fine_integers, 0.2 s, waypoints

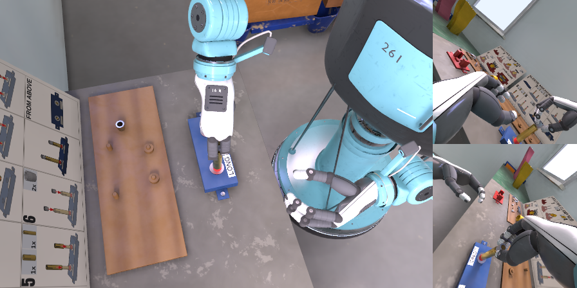R 503 -142 132, 0 0 -100, 73 69 0, 9, tips 15 34 124, 24 58 125, 6 59 125. L 459 9 123, 43 -90 0, -90 -43 0, 31, tips 15 -23 124, 21 -70 125, 4 -70 125. Base. Camera 722 67 720, -32 -32 -89, -74 68 3
50305,-14210,13176,12449,28825,54,891,1480,3435,12384,2419,5800,12517,639,5851,12503,45871,938,12288,15262,-9704,15260,3140,1512,-2340,12428,2109,-6966,12514,414,-6994,12519,0,0,0

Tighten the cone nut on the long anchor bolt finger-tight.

50306,-14210,13176,15033,27562,51,0,1672,4357,12105,2288,5243,12336,617,5402,12323,45875,910,12278,15270,-9708,15255,3151,1531,-2415,12434,2106,-6927,12560,416,-6955,12536,4,-15,-1
